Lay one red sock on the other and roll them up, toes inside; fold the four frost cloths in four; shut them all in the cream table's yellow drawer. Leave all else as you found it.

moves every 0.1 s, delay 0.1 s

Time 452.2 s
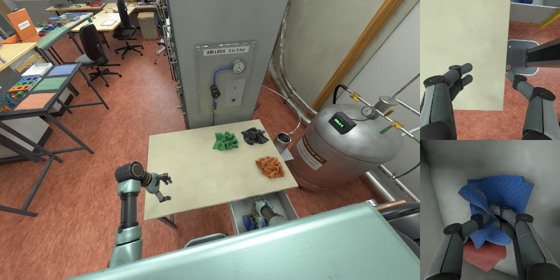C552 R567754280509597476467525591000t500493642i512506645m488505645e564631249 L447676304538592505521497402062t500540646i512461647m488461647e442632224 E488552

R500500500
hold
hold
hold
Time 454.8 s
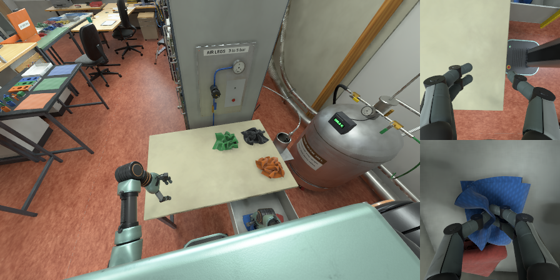C552 R568756279500600500466500594000t500493642i512506645m488505645e569631236 L447677304538592505521497402062t500540646i512461647m488461647e442632224 E488552

R502501495t500482503i500518501m500518501
R502501496t500480504i500520502m500520502
R501500496i500514502
R501499495t500491501i500506501m500506501
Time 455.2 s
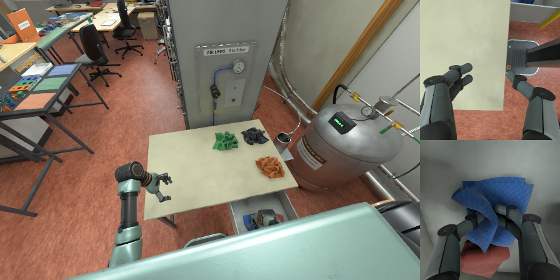C552 R568756278500600500466500594022t500480645i512519646m488519646e569631235 L447677304538592505521497402062t500540646i512461647m488461647e442632224 E488552

R501499495t500493501
R501500496
R502500497t500497500
R501500496t500499500
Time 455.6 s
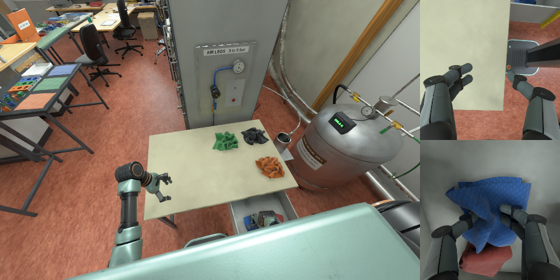C552 R569756276500600500466500594037t500471646i512525647m488525647e569631234 L447677304538592505521497402062t500540646i512461647m488461647e442632224 E488552

R501499496t500500499
Rt500503499i500497499m500497499
Rt500507499i500495499m500495499
Rt500509498i500493498m500493498
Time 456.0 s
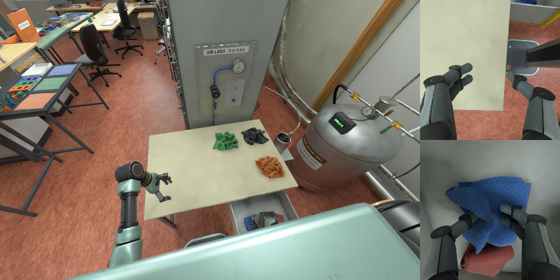C552 R569756275500600500466500594036t500471645i512525647m488525647e569630233 L447677304538592505521497402062t500540646i512461647m488461647e442632224 E488552

Rt500508498m500494498
Rt500504499m500496499
Rt500500501i500499501m500499501
Rt500498501
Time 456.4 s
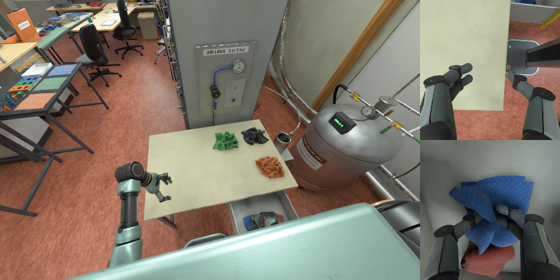C552 R569756275500600500466500594022t500479644i512518646m488518646e569630233 L447677304538592505521497402062t500540646i512461647m488461647e442632224 E488552

Rt500498501m500501501
R500500499
Rt500499501
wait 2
R501500498502500501500
R501500497503500501500
R502501496503500501500
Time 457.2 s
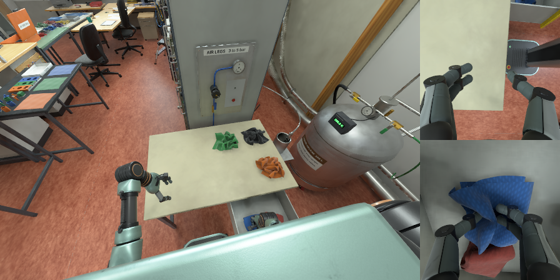C552 R569756275500600501466499594023t500478645i512518646m488518646e570630233 L447677304538592505521497402062t500540646i512461647m488461647e442632224 E488552

R501501497503500501500
R501501498502500501500
R501501499
hold
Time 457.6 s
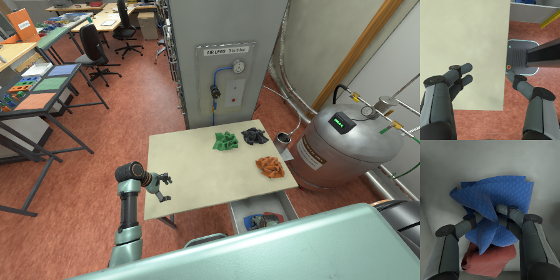C552 R570756275499600504466495594022t500479644i512518646m488519646e571630231 L447677304538592505521497402062t500540646i512461647m488461647e442632224 E488552

hold
R500500501501500500500t500496501i500503501m500502501
R499499502t500487501i500512501m500512501
R498500503t500479502i500522501m500521501
R498500503t500479501i500522500m500522500
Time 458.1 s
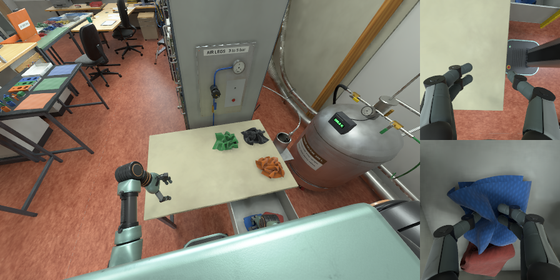C552 R570756275499600505466495594034t500473645i512525647m488525647e571630231 L447677304538592505521497402062t500540646i512461647m488461647e442632224 E488552

R498500502t500481500
R499501502499500500500t500485499i500509499m500509499
R499501503t500490499i500506499
R499500504i500505500m500502500
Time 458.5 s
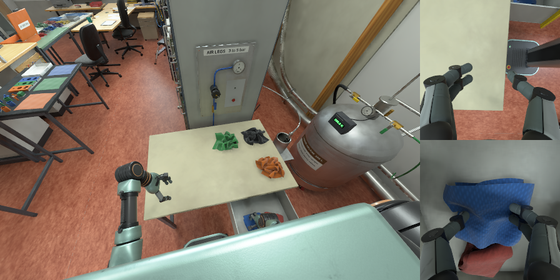C552 R569756277499600504466496594073t500452645i512543647m488543647e570630232 L447676304538592505521497402062t500540646i512461647m488461647e442632224 E488552

R498499503t500497500i500504500
R498499503t500500501i500499500m500499500
R499499503500500500500t500508501i500495500m500496500
R499500502t500514500i500491500m500492500
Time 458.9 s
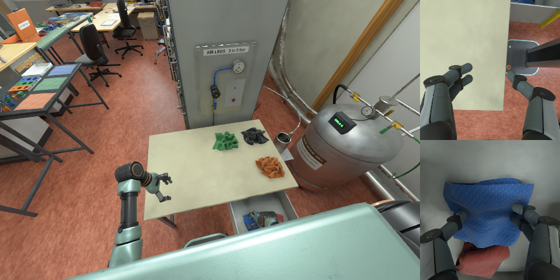C552 R568756278499600504466496594078t500449645i512545646m488544647e569630234 L447676304538592505521497402062t500540646i512461647m488461647e442632224 E488552

R499500502t500517499i500489499m500490499
R499500502i500491499m500492499
R499499502i500492499m500493499
R499499501499500500500t500504500i500494500m500494500
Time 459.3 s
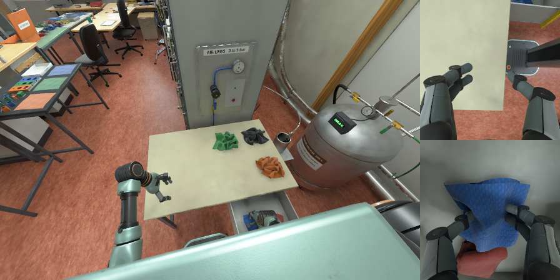C552 R568756279499600504466496594051t500466645i512534646m488534646e569631235 L447677304538592505521497402062t500540646i512461647m488461647e442632224 E488552

Rt500502500
R500500499500500500500
hold
R500499499
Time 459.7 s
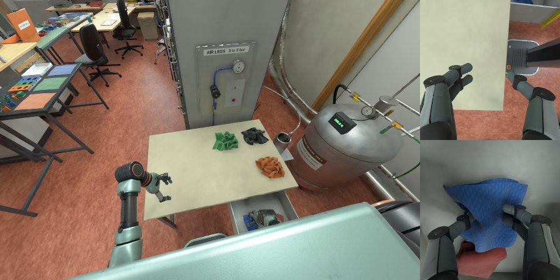C552 R568757280499600503466497594044t500468645i512530646m488529646e569631235 L447677304538592505521497402062t500540646i512461647m488461647e442632224 E488552

Rt500500501
Ri500500501
hold
hold
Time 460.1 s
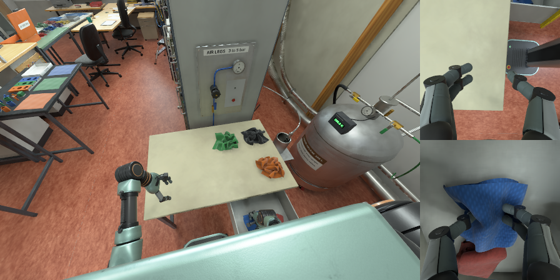C552 R568756280499600503466497594044t500468645i512530646m488529646e569631235 L447677304538592505521497402062t500540646i512461647m488461647e442632224 E488552

Ri500499500
hold
R500500501t500498500i500502500m500502501
R500499502t500492500i500509500m500509501
R499499504t500487500i500515500m500515501
R499499503t500487500i500514500m500515500
R498499503t500490500
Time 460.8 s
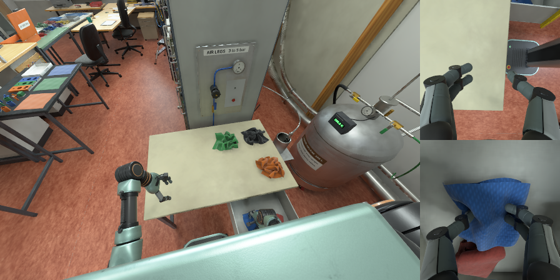C552 R568756281499600503466497594058t500461646i512537647m488536647e569631236 L447677304538592505521497402062t500540646i512461647m488461647e442632224 E488552

R498499503t500493500
R498499504500500500500t500496500i500503500
R499500503t500500499
Rt500502500
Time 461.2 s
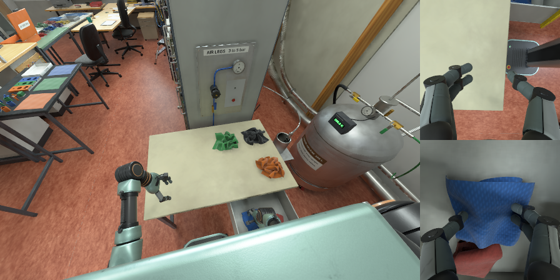C552 R567756282499600503466497594077t500451646i512545647m488546647e568631237 L447677304538592505521497402062t500540646i512461647m488461647e442632224 E488552

R499500500
R499499500
R500499500
hold
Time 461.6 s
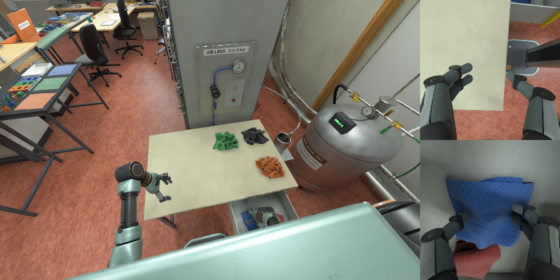C552 R567756283499600503466497594076t500453645i512546647m488546647e568631238 L447676304538592505521497402062t500540646i512461647m488461647e442632224 E488552

hold
R500492499
R500483499501500500500
R500476498503501501500
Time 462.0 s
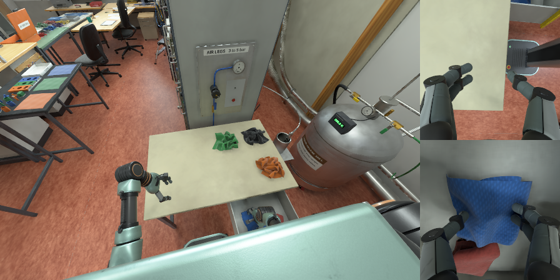C553 R567754283499600503466497594076t500453646i512546647m488546647e568631237 L447677304538592505521497402062t500540646i512461647m488461647e442632224 E488552

R499472497504501501500
R497471494505502502500
R493471493505503502500
R490471490506503502500
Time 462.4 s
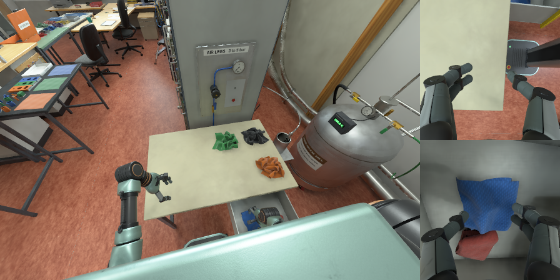C552 R566743282497600509468491594076t500453646i512546647m488546647e573628224 L447676304538592505521497402062t500540646i512461647m488461647e442632224 E488552

R487473490506503502500
R488479489505503501500
R491485492503502501500
R495492495
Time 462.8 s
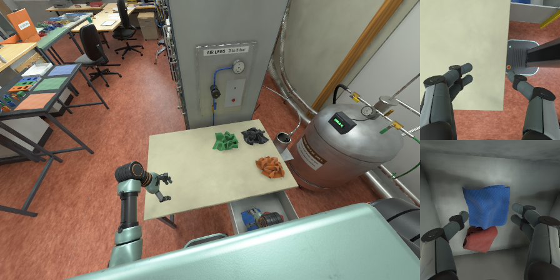C552 R561734278496599516472484595076t500453646i512546647m488546647e574623211 L447677304538592505521497402062t500540646i512461647m488461647e442632224 E488552

hold
hold
hold
R500500499501500500500
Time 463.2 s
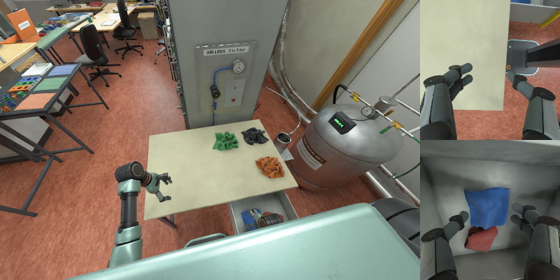C552 R560732277495599516473483595076t500453646i512546647m488546647e574622209 L447676304538592505521497402062t500540646i512461647m488461647e442632224 E488552

R500498499t500504500i500496500m500496500 L499499498501500500500t500496500i500504500m500504500
R499493499500501500500t500511500i500488500m500488500 L497499496504502502500t500488500i500512500m500512500
R498487500500501500500t500511500i500488500 L494499493508503504500t500495500i500504500m500504500
R498481499501501500500t500503500i500498500m500498500 L492499490512505506500t500493499i500506499m500506499
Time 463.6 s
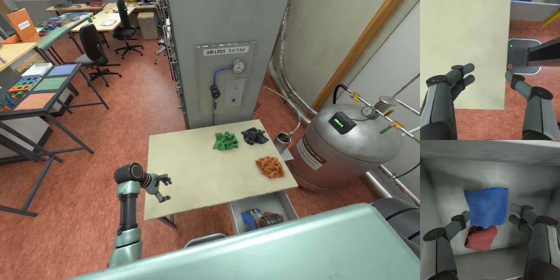C552 R560731278495598517474483595063t500459646i512540647m488539647e574622208 L446676304537593508519501402049t500533646i512467647m488467647e442632223 E488552

R498476499501502500500t500512498i500492499m500491499 L490499487514506507500t500497500i500503500m500503500
R498473500501502500500t500503500i500497500m500497500 L489499485516507508500t500496500i500505500m500505500
R498473500501502500500t500511498i500490499m500491499 L490498486516507508500t500496500i500503500m500503500
R498474501t500497500i500501500m500501500 L492498486516507508500t500486496i500510498m500510498
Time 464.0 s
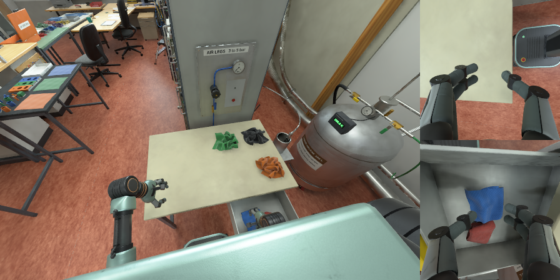C552 R559721278496598518476481595048t500468645i512533646m488532646e576619204 L442676299529593524510522403040t500529645i512472647m488471646e442632210 E488552

R499474502501502501500i500502500 L493499487516506508500t500496499i500503499m500503499
R499474503t500495501 L495499487516506508500t500503501i500499501m500500501
R499474504501502500500 L496498487516507508500i500496501m500497501
R499473504 L498498487516507508500
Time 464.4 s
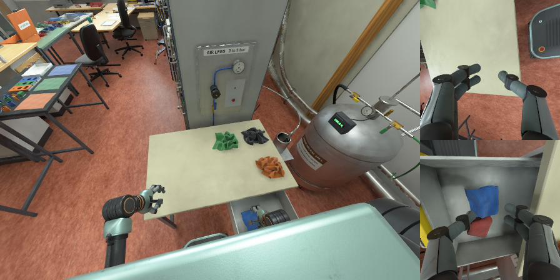C552 R559710279495598519478480595050t500466645i512533646m488533646e579616200 L439676295521588542497544410033t500525645i512475646m488475646e443629194 E488552

R499474504501502500500 L499499487515507507500
R499473506500503502500 L501499487513506505500
R500474508499503503500 L502498488510506502500
R501474514498504503500 L502498488508507500500
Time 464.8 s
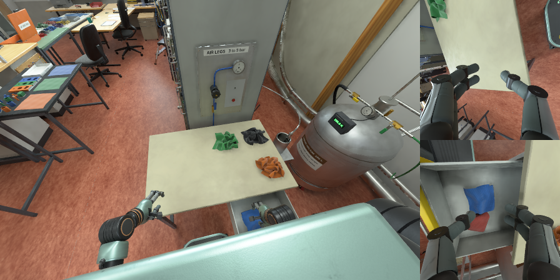C552 R559700281495598520482479596051t500465645i512534646m488533646e583613199 L439675290519580557485560421037t500528646i512473646m488474646e443623180 E488552

R502475518498505503500 L502498488506507499500
R503474524498505504500 L503498488506507499500
R504473527498505504500 L504497488506507499500
R506472532498505504500 L505496487507507499500
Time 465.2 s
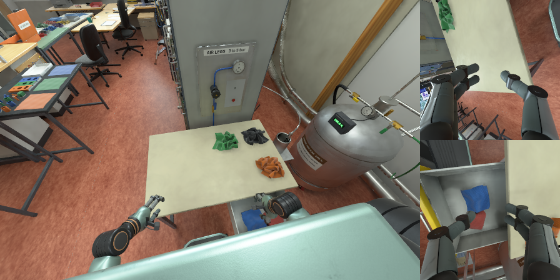C552 R560689289491598518489481598051t500465645i512534646m488533646e594612206 L441674285525574562478567429037t500528646i512473646m488474646e437618172 E488552

R507474534498505504500 L506496487506506498500
R507474538498504504500 L506496487506506498500
R508474540498504503500 L507495487506507499500
R508473543498505503500 L508495487507507499500
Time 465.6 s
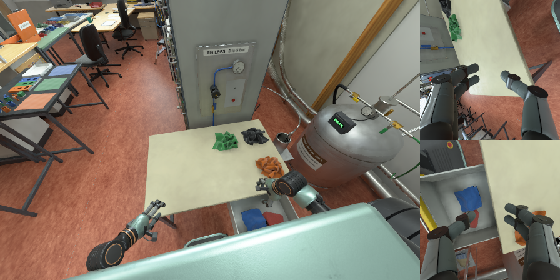C552 R562678304487598516496484599051t500465645i512534646m488533646e607610223 L443672280533568566474573437037t500528646i512473646m488474646e431612166 E488552

R508474541498505504500 L509495488506506499500
R507478535499504503500 L508497489505505499500
R505485525500502502500 L506497492504504499500
R502493512500501501500 L503498496
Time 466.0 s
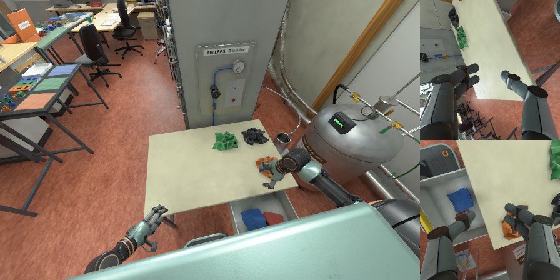C552 R565669319484598514503486599051t500465645i512534646m488533646e613607240 L447671275539562568470578446037t500528646i512473646m488474646e429607160 E488552

hold
hold
R499499499
hold
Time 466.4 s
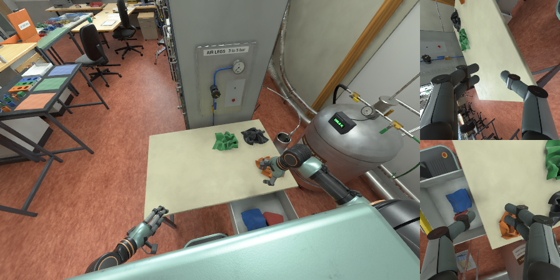C552 R566668321483597514504486599051t500465645i512534646m488533646e614607243 L447670274540561568469579447037t500528646i512473646m488474646e428607160 E488552

hold
L499500500
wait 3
B500500504
B500500514
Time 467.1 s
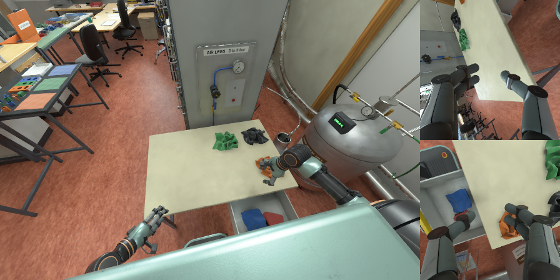C552 R566668321483597514504486599051t500465645i512534646m488533646e614607243 L447670275540561568469579447037t500528646i512473646m488474646e428607160 E488552

B500500529
B500500545
B500500558
B501500568
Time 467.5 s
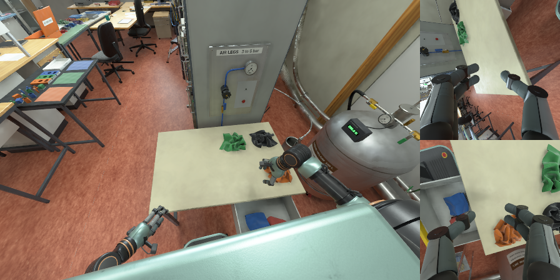C552 R565668321483597514504486599051t500465645i512534646m488533646e614607240 L447670275540561568469579447037t500528646i512473646m488474646e427607162 E488552

B501500573
B501500575
B500500575
B500500570
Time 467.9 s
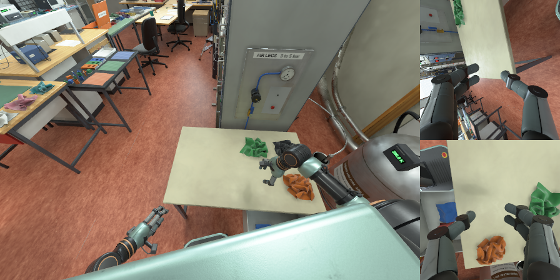C552 R566668321483598514504486599051t500465645i512534646m488533646e614607240 L447670274540561568469579447037t500528646i512473646m488474646e427607162 E488552

B500501561
B501501548
B501500534
B500499516
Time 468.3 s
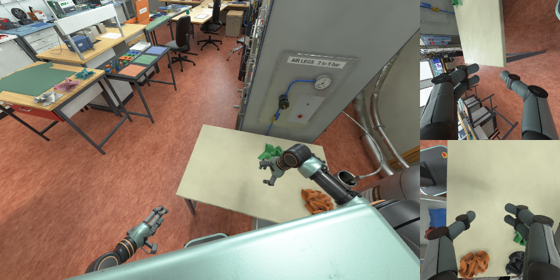C552 R566668321483598514504486599051t500465645i512534646m488533646e614607242 L447670275540561568469579447037t500528646i512473646m488474646e428607161 E488552

hold
hold
hold
hold
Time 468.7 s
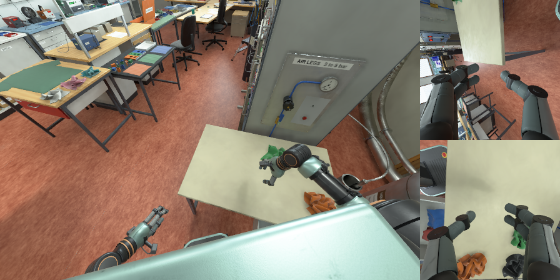C552 R565668321483597514504486599051t500465645i512534646m488533646e613607243 L447670275540561568469579447037t500528646i512473646m488474646e428607160 E488552

hold
L499500500
hold
hold
hold
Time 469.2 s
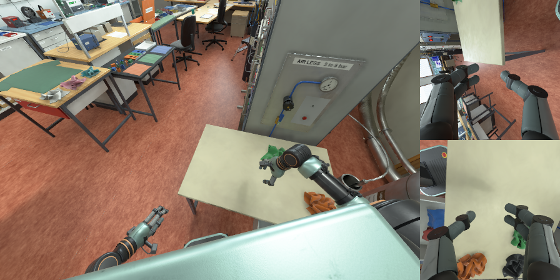C552 R566668321483597514504486599051t500465645i512534646m488533646e614607243 L447670274540561568469579447037t500528646i512473646m488474646e428607160 E488552

R500502499 L500502499
R499508500e500509500 L499508500e500509500
R499516500e500517500 L499516500e499517500
R499522500e499523500 L500523500e500523500
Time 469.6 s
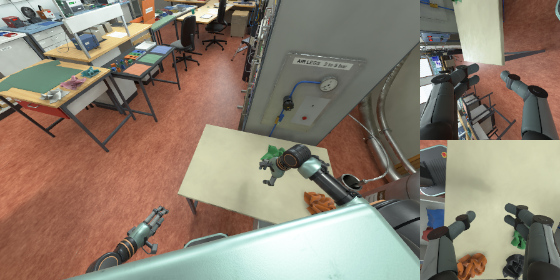C552 R566668321483597514504486599051t500465645i512534646m488533646e613608243 L447671275540561568469579447037t500528646i512473646m488474646e429607160 E488552

R500527500e496527498 L500528499e503524501
R500526499e497525498 L500526499e502524501
R500524499e499524499 L499523499e501523500
R500520499e501522500 L499521500e499522500
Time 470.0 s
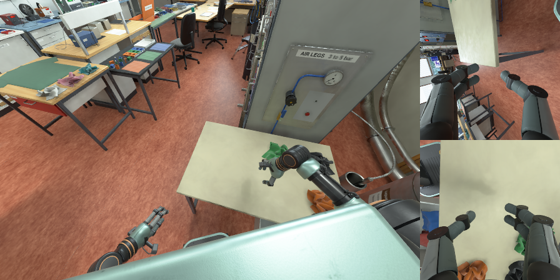C552 R566670321483597514504486599051t500465645i512534646m488533646e612609242 L447672274540561568470579447037t500528646i512473646m488474646e429607161 E488552

R499520500e500521500 L500521500e500522500
R499520500e500522500 L500521500e500522500
R500521500e501521500 L500520500e500521500
R500519499e501520501 L499519499e499520499
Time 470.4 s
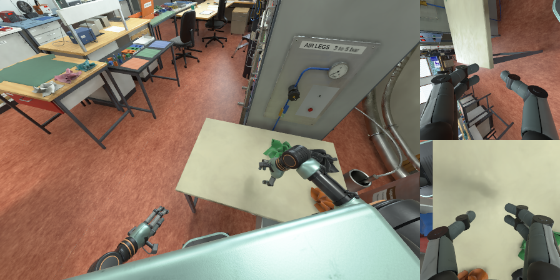C552 R565670321483597514504486599051t500465645i512534646m488533646e612609242 L447672275540561568469579447037t500528646i512473646m488474646e429608161 E488552

R500516499e504517502 L500516499e497519498
R499509499e505511503 L500509499e497514498
hold
hold
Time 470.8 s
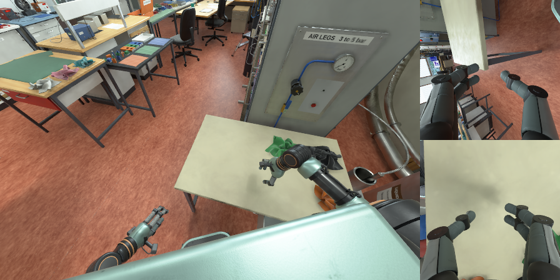C552 R566668321483597514504486599051t500465645i512534646m488533646e614607243 L447670275540561568469579447037t500528646i512473646m488474646e428607160 E488552

R500499500 L499500500
hold
hold
E490499
E465497
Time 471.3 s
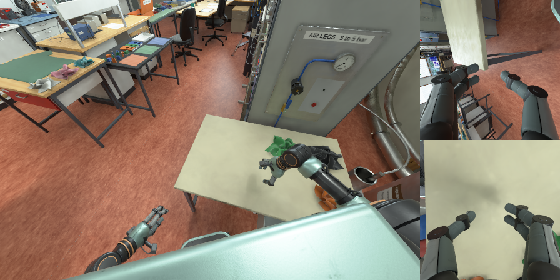C552 R566667321483597514504486599051t500465645i512534646m488533646e614607243 L447670275540561568469579447037t500528646i512473646m488474646e428607160 E488552

E433495
E409493
E402493
E420494
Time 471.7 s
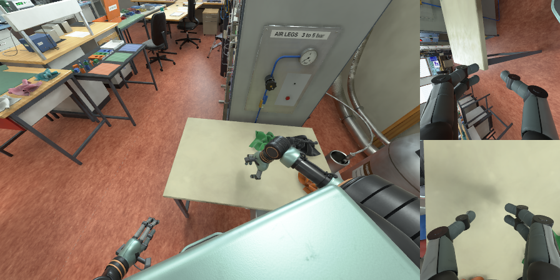C552 R544668332480597511483486598051t500465645i512534646m488533646e608607266 L438671263525561575481579442037t500528646i512473646m488474646e443607147 E476551

hold
hold
hold
hold
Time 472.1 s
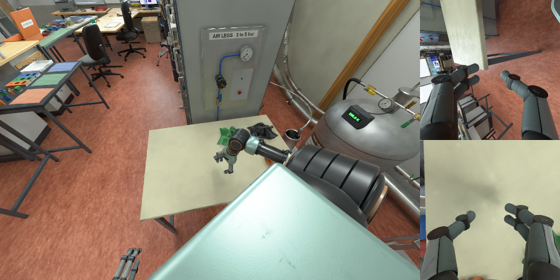C550 R514668341478597505458486589051t500465645i512534646m488533646e593608294 L430671245504561579497579439037t500528646i512473646m488474646e466608135 E461550

hold
hold
hold
R504498509500501500500
R507497520499502501500
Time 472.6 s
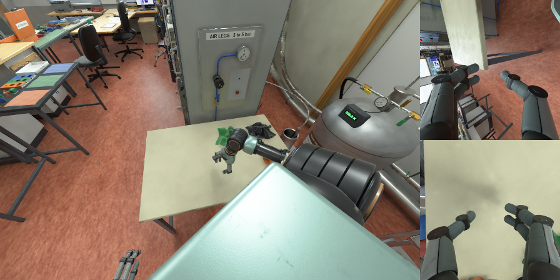C550 R513668341478597505457486589051t500465645i512534646m488533646e592608295 L430671244503561579498579439037t500528646i512473646m488474646e467608134 E460550

R511497531498503501500
R513497537498504501500
R514497541498504501500
R513497540498504502500
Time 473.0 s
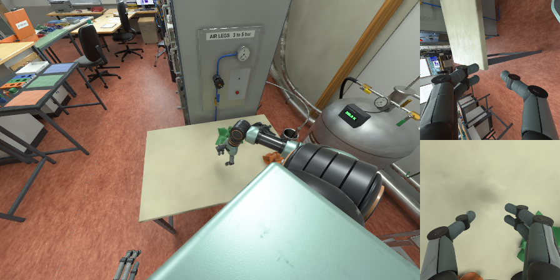C550 R518667354477597503461488591051t500465645i512534646m488533646e593602302 L430671244503561579498579439037t500528646i512473646m488474646e467608134 E460550

R513498540498504502500
R513499539498505501500
R512499540498505501500
R512500540498505501500
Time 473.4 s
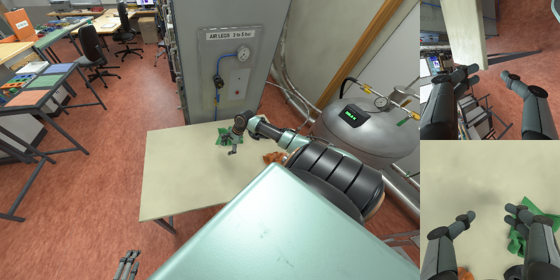C550 R523667371475597501467491594051t500465645i512534646m488533646e589601309 L430671244503561579498579439037t500528646i512473646m488474646e467608134 E460550

R512502540499505501500
R512505540500505501500
R512507539501505500500
R511509537501505500500
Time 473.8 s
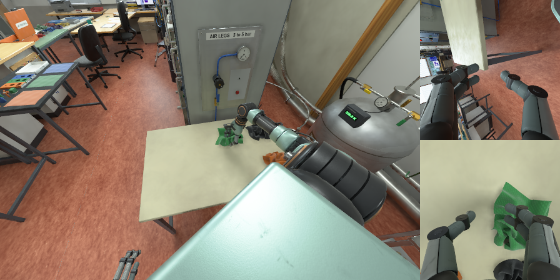C550 R528669387473596501474492596051t500465645i512534646m488533646e580604315 L430671244503561579498579439037t500528646i512473646m488474646e467608134 E460550

R508508530501505500500
R506506521
R503503510501502500500
R501500503
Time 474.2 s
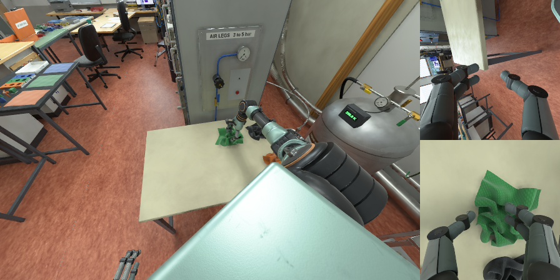C550 R531672399473596502479492597051t500465645i512534646m488533646e569604321 L430671244503561579498579439037t500528646i512473646m488474646e467608134 E460550

hold
hold
hold
hold
R501502500499500500500
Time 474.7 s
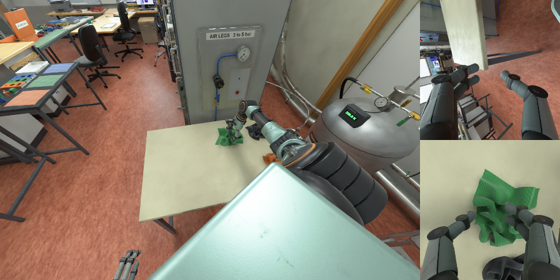C550 R531672399473596503480491598051t500465645i512534646m488533646e568604322 L430671244503561579498579439037t500528646i512473646m488474646e467608134 E460550

R501507501
R499511503499500499500
R499513503499500499500
R499514503498500500500
